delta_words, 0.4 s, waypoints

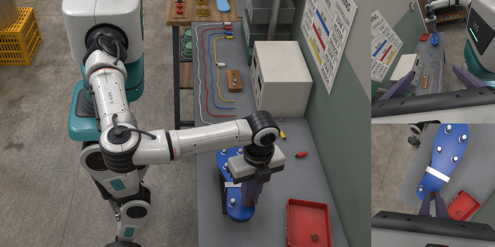R 166 857 622, 0 100 0, 94 0 34, 14. L 24 594 1314, 24 66 -72, -97 11 -22, 128. Base. Camera 956, 0 69 73, 100 0 0

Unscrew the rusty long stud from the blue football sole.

R right 0 ccw 52 close 14 L near 1 B500500500
